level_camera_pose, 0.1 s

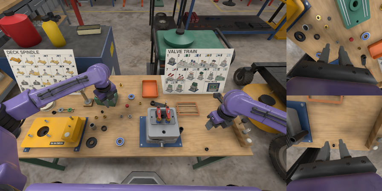R 336 583 250, 0 100 0, 97 0 26, 31. L -178 563 370, 0 100 0, 70 0 71, 31. Base. Camera 715, 0 80 60, 100 0 0
R584646312500600500597500526031 L456641343500600500570500571031 B500500500

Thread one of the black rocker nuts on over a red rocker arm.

R584646313 L441653347500600500558500581031
